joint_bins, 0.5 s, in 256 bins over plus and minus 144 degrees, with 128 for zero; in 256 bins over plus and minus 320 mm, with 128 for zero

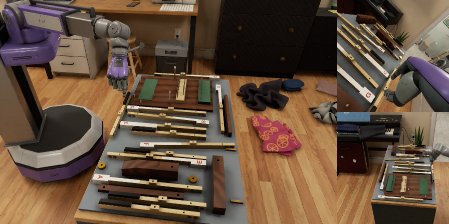R joints 44 92 133 -32 -73 63, 484 -537 128, 0 0 -100, -21 -98 0, 14, tips 15 25 122, 15 70 123, 6 36 87, -9 31 78, -19 32 71. Torso joints 479. Base. Camera 476 -1387 663, 17 77 -61, 98 -21 0

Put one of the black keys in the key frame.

130 124 129 127 130 133 38 128 128 128 128 128 128 128 128 128 128 128 128 128 128 128 128 128 128 128
